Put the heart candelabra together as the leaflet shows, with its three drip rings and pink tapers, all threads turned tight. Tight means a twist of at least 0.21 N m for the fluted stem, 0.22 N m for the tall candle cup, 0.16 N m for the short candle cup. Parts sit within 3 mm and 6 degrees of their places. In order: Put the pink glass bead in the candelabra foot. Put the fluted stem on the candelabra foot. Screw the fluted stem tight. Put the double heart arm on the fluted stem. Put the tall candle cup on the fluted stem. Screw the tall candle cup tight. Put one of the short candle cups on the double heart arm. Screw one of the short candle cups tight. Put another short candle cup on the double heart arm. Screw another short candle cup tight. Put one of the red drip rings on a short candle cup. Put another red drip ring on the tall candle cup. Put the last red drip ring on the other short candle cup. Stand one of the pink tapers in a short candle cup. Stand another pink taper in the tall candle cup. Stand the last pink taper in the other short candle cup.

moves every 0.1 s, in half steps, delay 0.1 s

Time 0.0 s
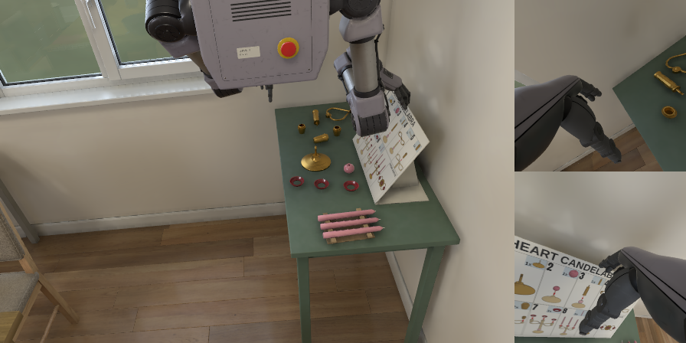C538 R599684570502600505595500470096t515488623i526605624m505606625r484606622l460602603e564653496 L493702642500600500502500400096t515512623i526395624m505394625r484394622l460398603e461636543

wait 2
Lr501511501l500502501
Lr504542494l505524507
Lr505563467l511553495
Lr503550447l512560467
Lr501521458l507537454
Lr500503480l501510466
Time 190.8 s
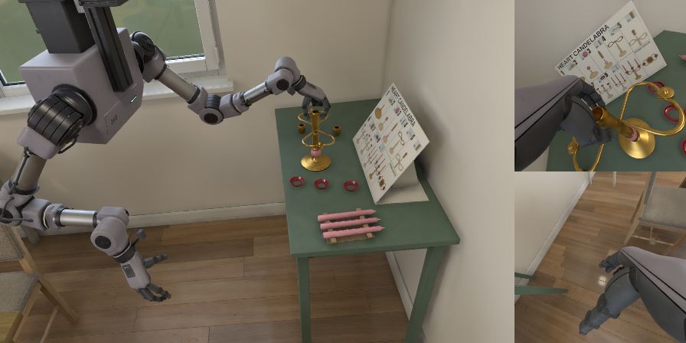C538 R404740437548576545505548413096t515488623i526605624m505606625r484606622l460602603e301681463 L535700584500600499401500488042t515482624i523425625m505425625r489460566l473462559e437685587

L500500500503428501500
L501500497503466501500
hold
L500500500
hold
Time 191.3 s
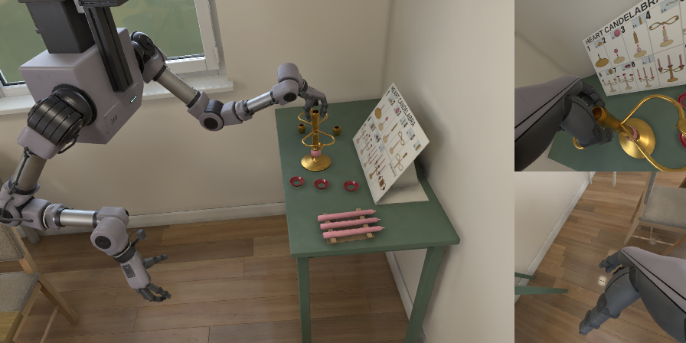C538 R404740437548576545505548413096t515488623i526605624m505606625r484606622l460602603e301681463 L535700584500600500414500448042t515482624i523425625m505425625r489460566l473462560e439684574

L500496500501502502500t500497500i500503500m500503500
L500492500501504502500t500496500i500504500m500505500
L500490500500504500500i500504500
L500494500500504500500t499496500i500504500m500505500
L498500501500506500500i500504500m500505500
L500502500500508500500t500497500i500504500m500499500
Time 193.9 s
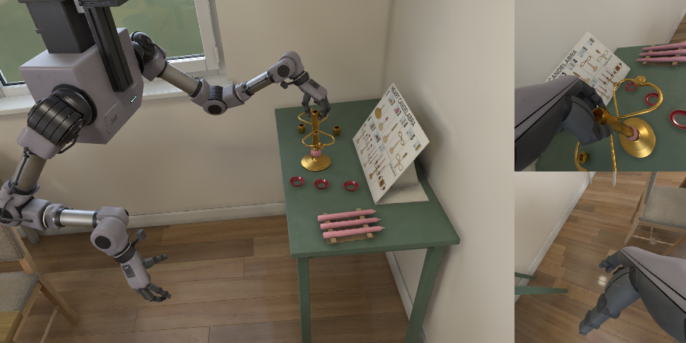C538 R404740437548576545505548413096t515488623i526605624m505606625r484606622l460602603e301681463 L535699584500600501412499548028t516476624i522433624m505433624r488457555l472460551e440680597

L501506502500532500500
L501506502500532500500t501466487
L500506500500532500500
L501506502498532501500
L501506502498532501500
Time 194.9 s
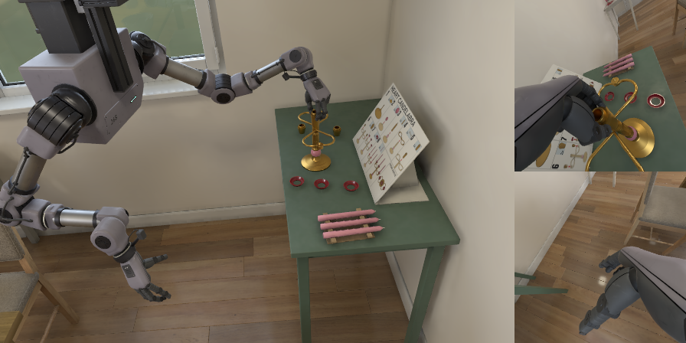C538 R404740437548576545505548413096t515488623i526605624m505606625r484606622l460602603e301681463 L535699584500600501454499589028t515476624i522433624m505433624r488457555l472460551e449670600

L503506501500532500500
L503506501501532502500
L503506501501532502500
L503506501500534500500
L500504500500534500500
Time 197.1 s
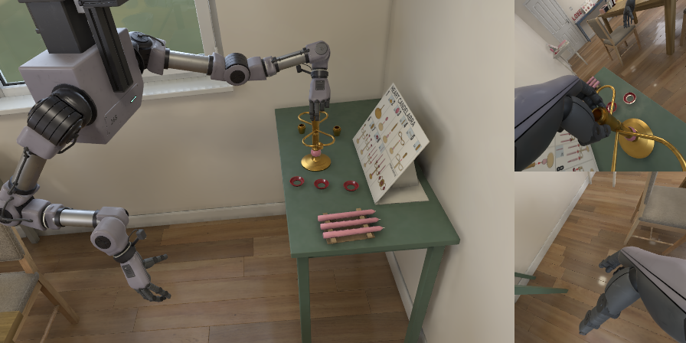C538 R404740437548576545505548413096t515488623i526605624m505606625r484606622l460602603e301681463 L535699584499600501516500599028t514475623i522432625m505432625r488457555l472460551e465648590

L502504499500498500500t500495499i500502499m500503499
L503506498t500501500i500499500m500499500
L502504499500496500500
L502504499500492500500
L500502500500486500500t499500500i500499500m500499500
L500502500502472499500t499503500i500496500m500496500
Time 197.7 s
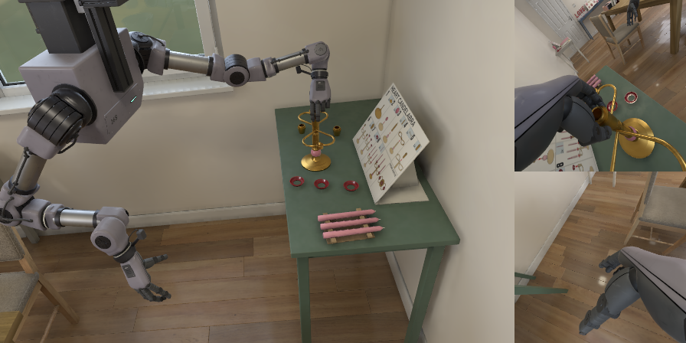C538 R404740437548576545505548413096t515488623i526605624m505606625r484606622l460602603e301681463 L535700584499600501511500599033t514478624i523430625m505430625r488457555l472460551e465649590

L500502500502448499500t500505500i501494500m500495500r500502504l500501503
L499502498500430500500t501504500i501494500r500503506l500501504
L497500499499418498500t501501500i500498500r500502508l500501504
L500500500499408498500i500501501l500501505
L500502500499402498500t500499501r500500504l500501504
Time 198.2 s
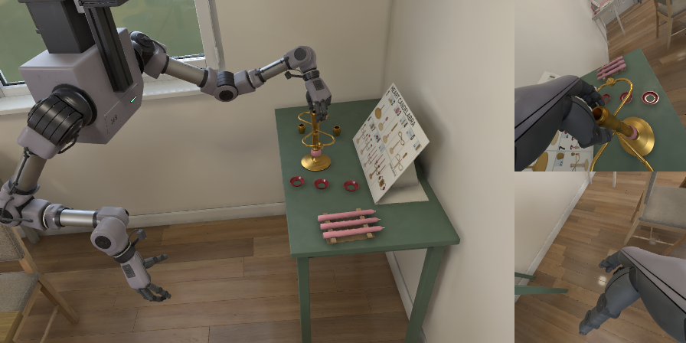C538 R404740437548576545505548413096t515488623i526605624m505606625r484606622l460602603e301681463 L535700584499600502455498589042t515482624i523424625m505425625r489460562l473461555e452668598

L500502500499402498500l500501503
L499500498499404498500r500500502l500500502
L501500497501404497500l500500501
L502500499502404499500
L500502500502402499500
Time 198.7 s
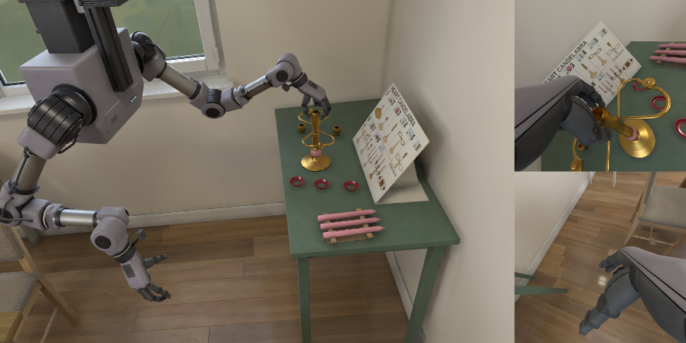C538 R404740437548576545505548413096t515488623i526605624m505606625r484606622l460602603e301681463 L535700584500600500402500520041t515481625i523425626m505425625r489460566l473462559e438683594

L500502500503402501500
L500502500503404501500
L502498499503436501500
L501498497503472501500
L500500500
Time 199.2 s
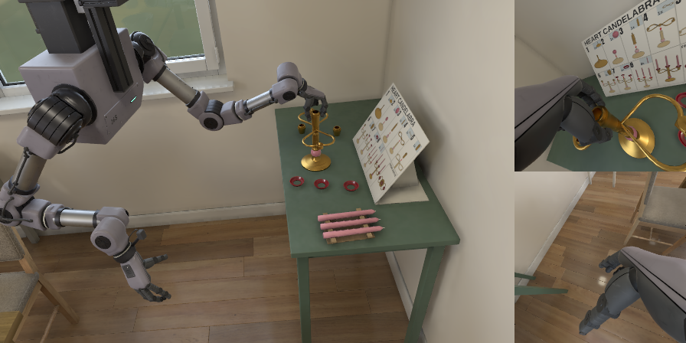C538 R404740437548576545505548413096t515488623i526605624m505606625r484606622l460602603e301681463 L535700584500600500414500449041t515481625i523425626m505425625r489460566l473462559e439685575

hold
Lt500498500i500502500
L502496499501502502500t500494500i499506500m500504501
L500492500500504500500
L500494500500504500500t500494500i499506500m500505500
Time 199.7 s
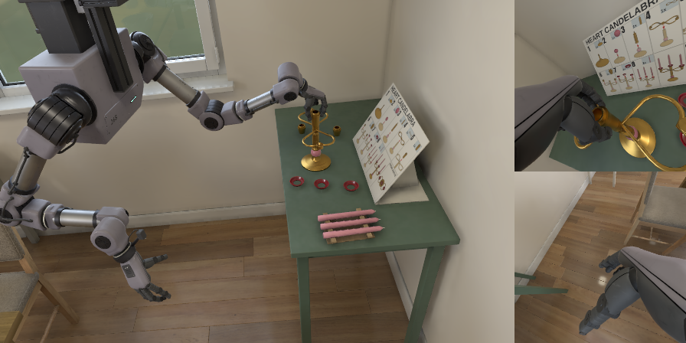C538 R404740437548576545505548413096t515488623i526605624m505606625r484606622l460602603e301681463 L535699584499600501414500449035t515478625i523429626m505427626r489460566l473462559e440684574

L500498500500504500500t500500499i500502500m500506500
L500502500500506500500m500506499
L500506500500510500500t501493499i500505499m500502499
L500510500500514500500t502478495i499512497m500507497r500500498l500500498
L498510501500516500500t503468490i499516495m500511495r500500497
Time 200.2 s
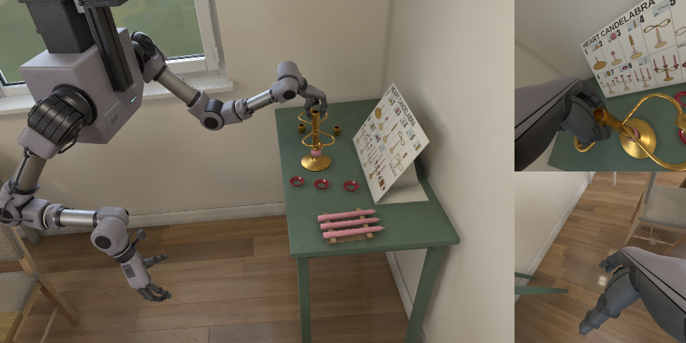C538 R404740437548575545505548413096t515488623i526605624m505606625r484606622l460602603e301681463 L535699584500600501411500455031t515477624i522432626m505432625r489460566l473462559e439684575

L498510501500522500500t503465488i499517495m500513495l500500497
L500508500501528502500t504463486i499518494m500514495r500500497
L498508501499532503500t505462485i498519494r500500497l500500498
L498508501498532501500l500500498
L498506501500532500500r500500497l500500498
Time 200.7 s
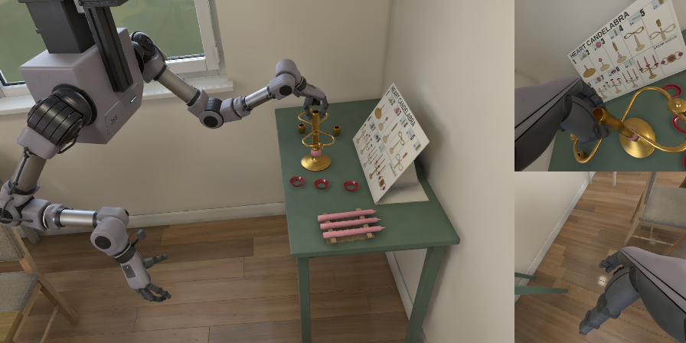C538 R404740437548575545505548413096t515488623i526605624m505606625r484606622l460602603e301681463 L535700584500600501403500476028t514475624i522433625m505432625r489459561l473462556e438685580

L498506501500534500500
L501508502500532500500m500515494r500499497l500499498
L501508502498532501500
L500508500498532501500
L500506500500532500500r500499498l500499498
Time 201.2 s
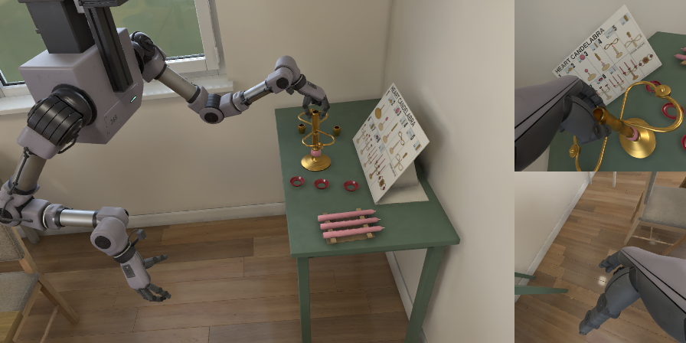C538 R404740437548575545505548413096t515488623i526605624m505606625r484606622l460602603e301681463 L535700584500600501400500506028t515475624i522433625m505433624r488459557l473461553e438685588

L498506501500532500500
L500506500500534500500
L501508502499534503500
L501506502498532501500
L500506500500532500500
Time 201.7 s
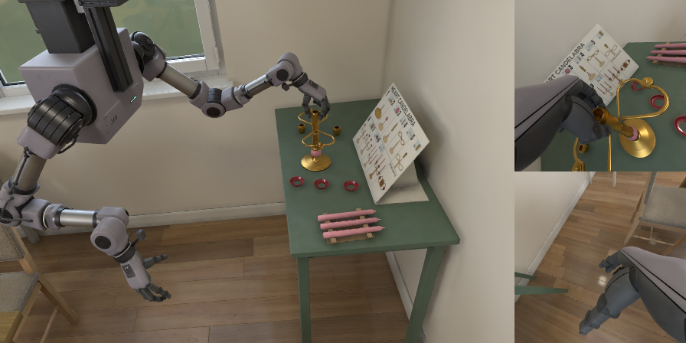C538 R404740437548575545505548413096t515488623i526605624m505606625r484606622l460602603e301681463 L535700584499600501406499535028t515475624i522433626m505433624r488458556l472461551e439682594

L500508500500532500500
L500506500498532501500
L500506500498532501500
L501506502500532500500
L500506500500532500500
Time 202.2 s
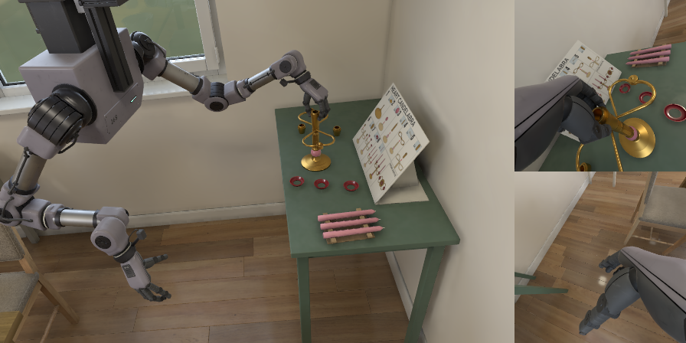C538 R404740437548575545505548413096t515488623i526605624m505606625r484606622l460602603e301681463 L535700584500600501421499561028t515475624i522433626m505433624r488458556l472461551e441678599

L500508500501532502500
L500506500499532503500
L500506500498532501500
L500506500500532500500
L500506500500532500500
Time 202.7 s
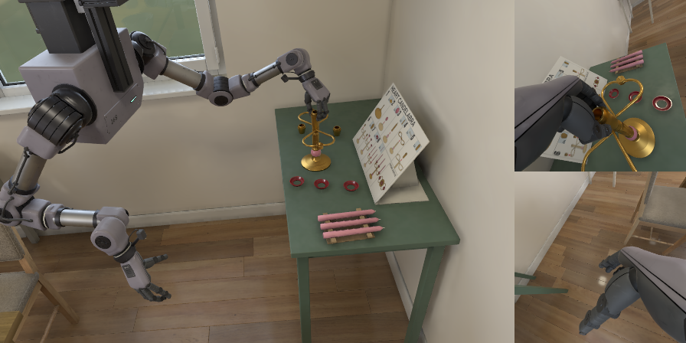C538 R404740437548575545505548413096t515488623i526605624m505606625r484606622l460602603e301681463 L535700584500600501442499581028t515475624i522432626m505433624r488458556l472461551e446673600

L500508500500532500500
L500506500500532500500
L500506500501532502500
L500506500499532503500
L500506500498532501500t503463485m500514495r500499500l500499500
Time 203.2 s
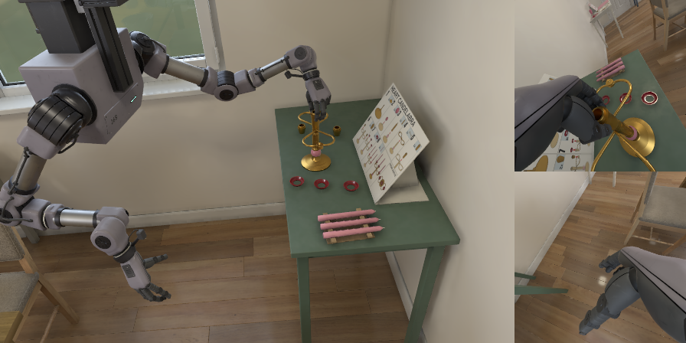C538 R404740437548576545505548413096t515488623i526605624m505606625r484606622l460602603e301681463 L535700584500600501468499595028t515475624i522432626m505433624r488458556l472461551e452667598

L500506500500534500500
L500506500500532500500
L502506499501532502500
L502506499501532502500
L502506499500532500500
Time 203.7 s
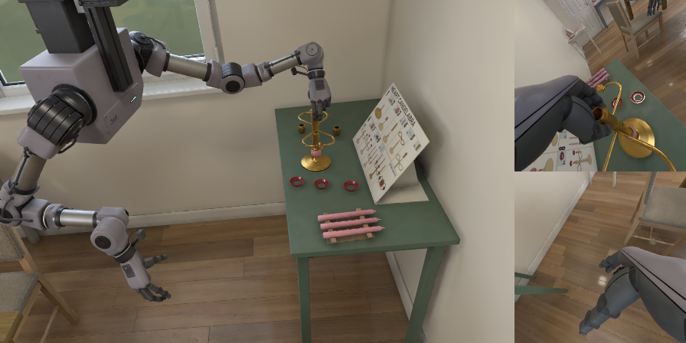C538 R404740437548576545505548413096t515488623i526605624m505606625r484606622l460602603e301681463 L535700584499600500497499600028t515475624i522432626m505432625r488457556l472460551e459658594

L500506500500532500500
L499506498502522499500
L499506498502510499500
hold
hold
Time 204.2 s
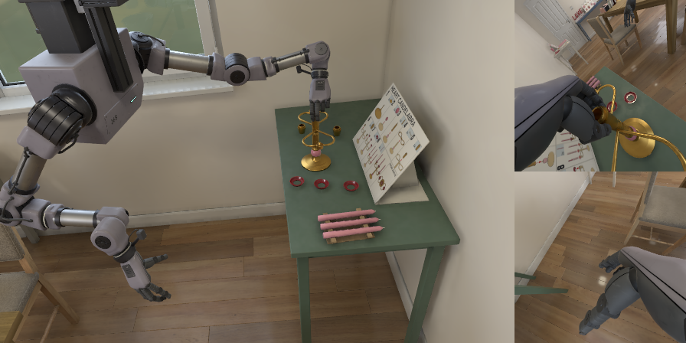C538 R404740437548576545505548413096t515488623i526605624m505606625r484606622l460602603e301681463 L535700584500600500516500599028t515474624i522432626m505432625r488457556l472460551e465648590

L500500500500500500500
hold
hold
hold
L500500500
hold
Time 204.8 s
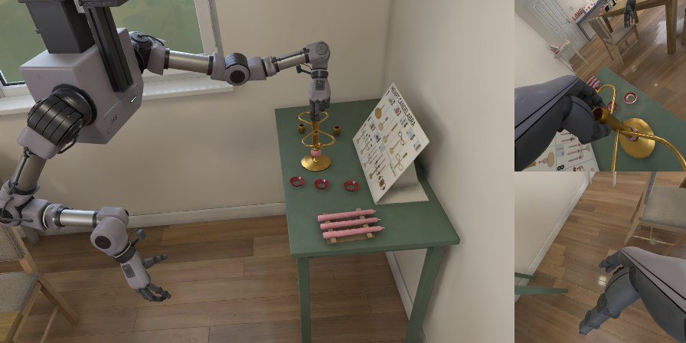C538 R404740437548576545505548413096t515488623i526605624m505606625r484606622l460602603e301681463 L535700584500600500516500599028t515474624i522432626m505432625r488457556l472460551e465648590

hold
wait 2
L502504499t502479494i499512497m500509497
L502506499501498502500t500498500i500501500m500501500
L501506497t500501500i500499500m500499500
L501506497500494500500
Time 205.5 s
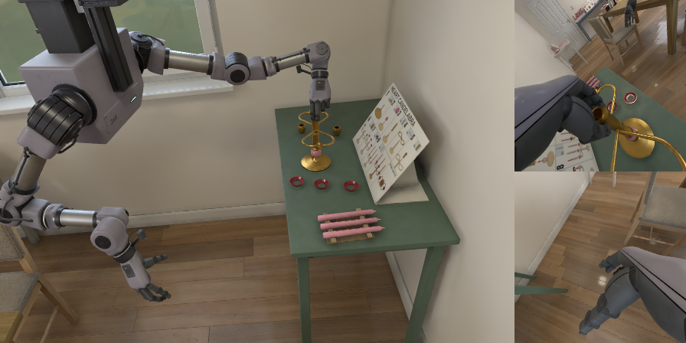C538 R404740437548576545505548413096t515488623i526605624m505606625r484606622l460602603e301681463 L535700584499600500515500599030t514476625i522431626m505431625r488457556l472460551e465647589

L500504500500488500500t500500499i500499500m500499500
L500502500502476499500m500499500
L500502500502452499500t500503500i500496500m500496500
L498502501500430500500t501507500i501494499m500493500r500502504l500502504
L497502499499416498500t501505500i500496499m500495500r500503506l500501504
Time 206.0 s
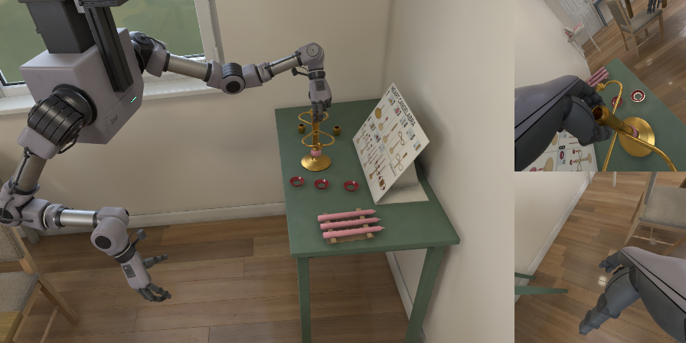C538 R404740437548576545505548413096t515488623i526605624m505606625r484606622l460602603e301681463 L536700584499600502487498599036t514479624i523427626m505428625r488457556l472460551e459658593

L499500498499406498500t501502500m500498500r500502507l500501504
L499500498499400498500t500499500m500501500r500501506l500501504
L500500500499396498500i500501500l500501504
L502502499499396498500r500500503l500501503
L502502499501396497500
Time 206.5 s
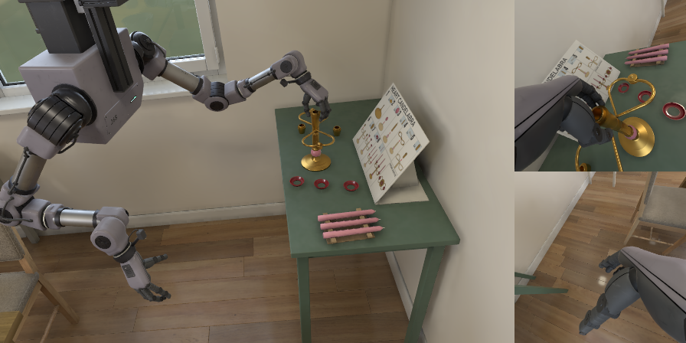C538 R404740437548576545505548413096t515488623i526605624m505606625r484606622l460602603e301681463 L535700584499600501415499552042t515482624i523425625m505425625r489460565l473462558e442678599

L499500498502418499500r500500501
L499500498502458499500
L501500502
hold
hold
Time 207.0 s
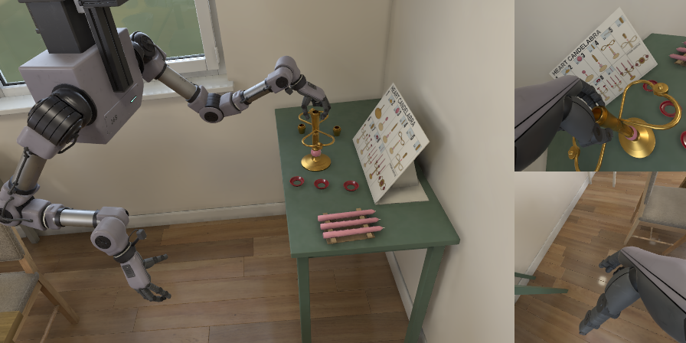C538 R404740437548576545505548413096t515488623i526605624m505606625r484606622l460602603e301681463 L535700584500600500400500508042t515482624i523425625m505425625r489460566l473462559e437685589

L502498499t500497500i500503500m500503500
L502492499500504500500t500496500i500504500m500505500
L500490500500506500500t500496500i500504500
Lt500496500i500504500m500505500
L500498500500506500500t500496500i500504500m500505500
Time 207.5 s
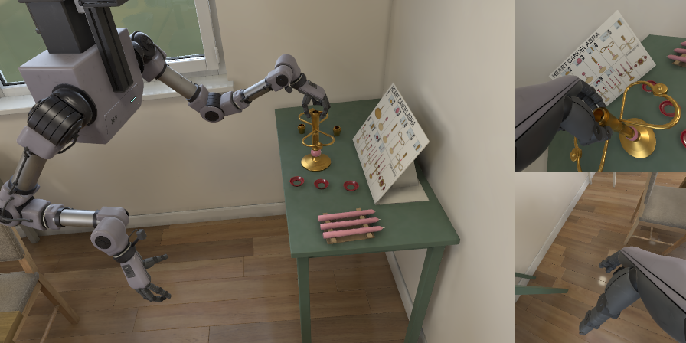C538 R404740437548576545505548413096t515488623i526605624m505606625r484606622l460602603e301681463 L535699584500600501401500511034t515478624i523429625m505430625r489460566l473462559e438684590

L500500500500508500500t500501500i500501500m500505500
L500504500500512500500t501488498i500505499m500505498r500500499
L500506500500516500500t502474492i499511497m500511495r500500497l500500498
L500508500500520500500t503463486i499517495m500515493
L500508500498526501500t503465486r500500497l500500497
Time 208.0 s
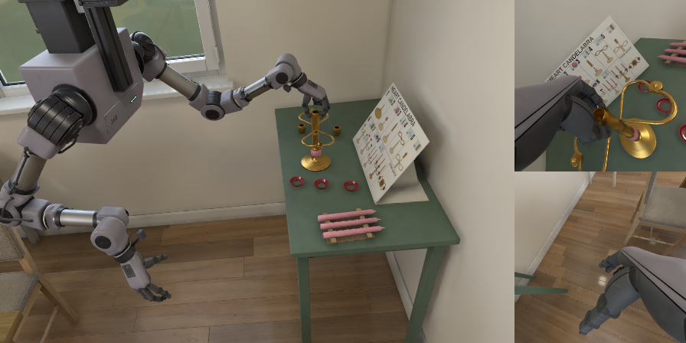C538 R404740437548576545505548413096t515488623i526605624m505606625r484606622l460602603e301681463 L535699584500600501402500521029t516476624i522432625m505433625r489460564l473462558e438684592

L500508500498532501500t503465487i499517495m500516494r500500497
L500508500500534500500l500500498
L500506500500534500500r500500497l500500498
L500506500498534501500
L500506500498532501500t503465486r500499497l500499498
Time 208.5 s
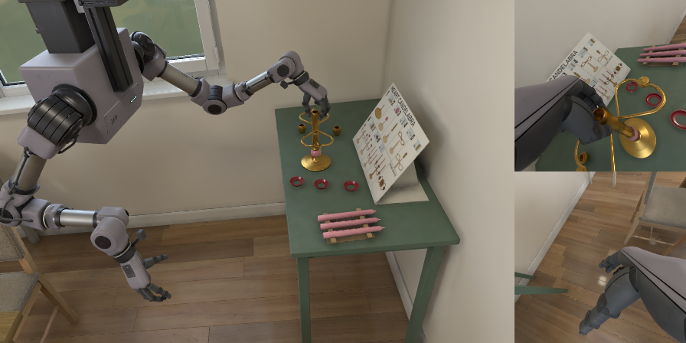C538 R404740437548575545505548413096t515488623i526605624m505606625r484606622l460602603e301681463 L535699584500600501412500548028t516475624i522432625m505434625r489460560l473462554e440681597

L500508500501534502500
L500508500500534500500
L500506500500534500500t501465486r500499498l500499498
L499506498498534501500
L499508498498534501500
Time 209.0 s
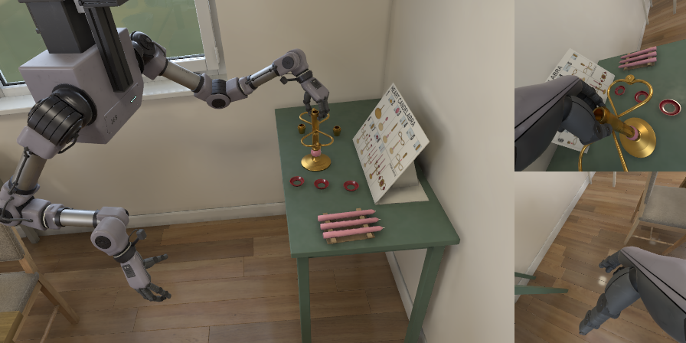C538 R404740437548575545505548413096t515488623i526605624m505606625r484606622l460602603e301681463 L535699584500600501431500572028t517475624i522432625m505434625r488458557l472461552e443676600

L499508498500528500500
L499506498501520502500
L499508498501516502500
L499508498500514500500
L499508498498512501500
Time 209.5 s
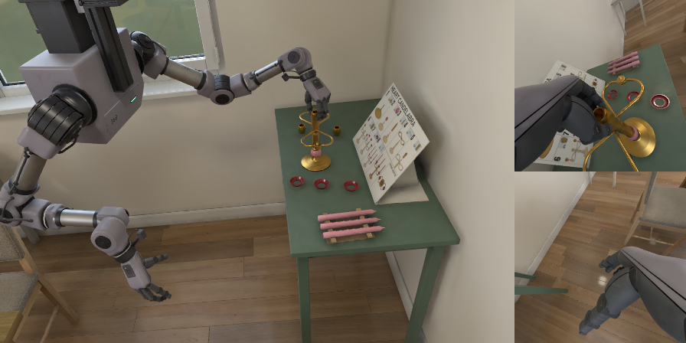C538 R404740437548575545505548413096t515488623i526605624m505606625r484606622l460602603e301681463 L536699584500600501446499584028t518475624i522432625m505434625r488458556l472461551e447672600

L499508498498512501500t498465486r500499500l500499500
L499500498500496500500
hold
hold
Lt498465486
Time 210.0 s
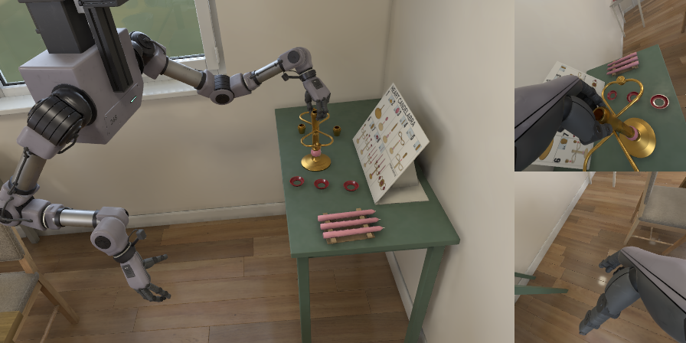C538 R404740437548576545505548413096t515488623i526605624m505606625r484606622l460602603e301681463 L535699584500600500446500584028t517475624i522432625m505433625r488457556l472460551e447672600

hold
Lt498480494i499510497m500509496
Lt500498500i500501500m500501500
Lt500501500i500499500m500499500
hold
Lt499500500i500499500m500499500
Li500499500m500499500
Lt500503500i500496500m500496500
Lt499507499i501492500m500491500r500502504l500502504
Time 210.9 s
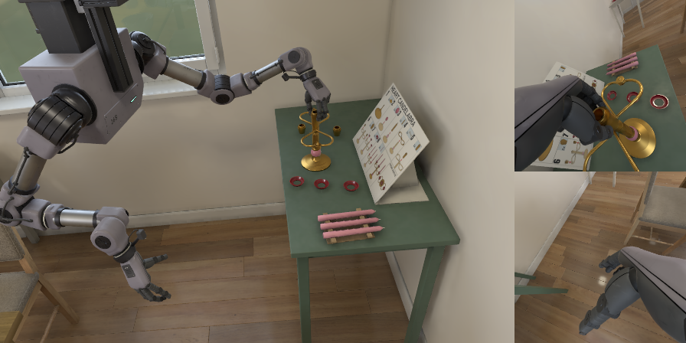C538 R404740437548576545505548413096t515488623i526605624m505606625r484606622l460602603e301681463 L535699584500600500447500585034t517478625i523430625m505431625r488457556l472460551e448672600

Lt498510499i501490500m500489500r500501505l500501504
Lt498506500i501494500m500493500r500501505l500501505
Lr500501505l500501504
Lr500501505l500501504
Lt500499500r500501504
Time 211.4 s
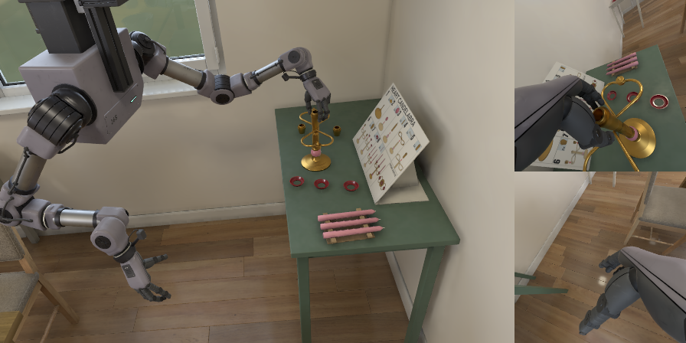C538 R404740437548576545505548413096t515488623i526605624m505606625r484606622l460602603e301681463 L535699584500600500447500585052t515487624i523420625m505420625r489459563l473462557e448672600

hold
hold
L500498500
L498492501
L498482501
L499470503502500499500
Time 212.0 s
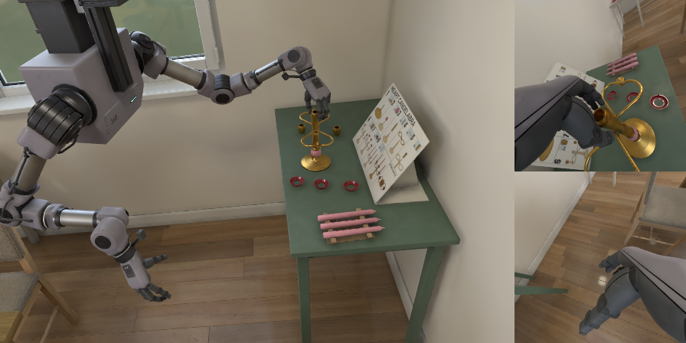C538 R404740437548576545505548413096t515488623i526605624m505606625r484606622l460602603e301681463 L535698584500600500447500585052t515486624i523420625m505420625r489460566l473462559e448672600

L502454506502498499500
L502450518502494496500
L502456532502490492500
L502474539502488492500
L505490540502488492500
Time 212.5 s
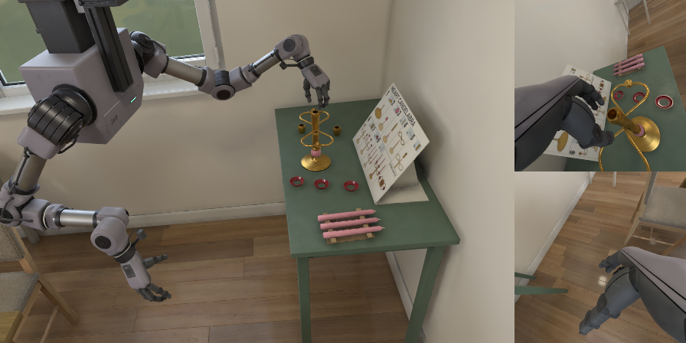C538 R404740437548575545505548413096t515488623i526605624m505606625r484606622l460602603e301681463 L536687589505600502442501582052t515486624i523420625m505420625r489460566l473462559e448669604

L506500527500492493500
L503502512
hold
hold
hold
B502502500
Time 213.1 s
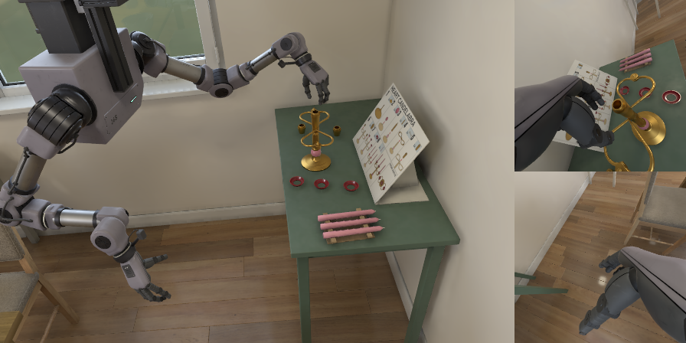C538 R404740437548576545505548413096t515488623i526605624m505606625r484606622l460602603e301681463 L537687594508600503439503579052t515486624i523420625m505420625r489460566l473462559e446669609

B510508500
B521517500
B532526500
B540533499
B545537499
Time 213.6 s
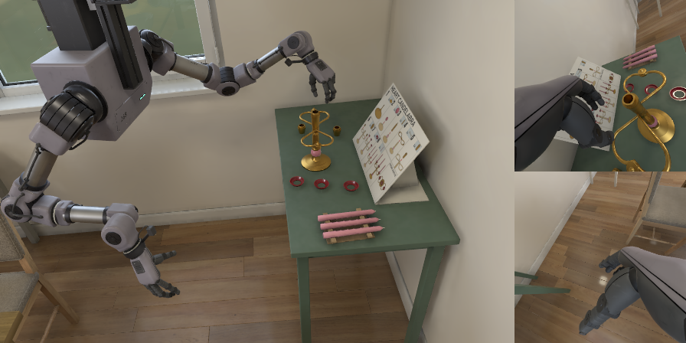C538 R413740441548576545505548413096t515488623i526605624m505606625r484606622l460602603e311681467 L546687598508600503439503579052t515486624i523420625m505420625r489460566l473462559e455669614

B546538499
B543535500
B536530500
B527522500
B517513500
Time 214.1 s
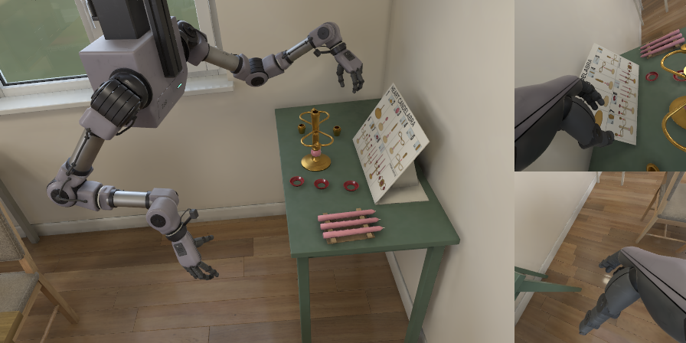C538 R440740454548575545505548413096t515488623i526605624m505606625r484606622l460602603e337681480 L574686611508600503439503579052t515486624i523420625m505420625r489460566l473462559e482669626

hold
hold
L494504499
hold
hold
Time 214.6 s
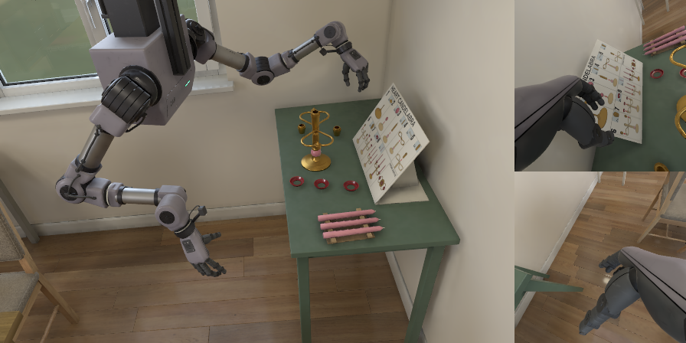C538 R444740456548576545505548413096t515488623i526605624m505606625r484606622l460602603e342681482 L577687612508600503439503579052t515486624i523420625m505420625r489460566l473462559e487669628

hold
hold
L501512509497494499500
L502526521497488499500
L501548531496484501500
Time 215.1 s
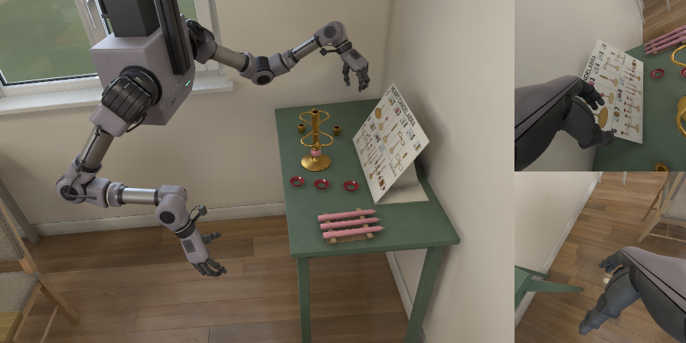C538 R445740456548576545505548413096t515488623i526605624m505606625r484606622l460602603e342681482 L578687613508600502438503578052t515486624i523420625m505420625r489460566l473462559e486669629

L499562534494480502500
L494578535495478503500
L490584533497478507500
L485588529497478507500
L480590525497478507500
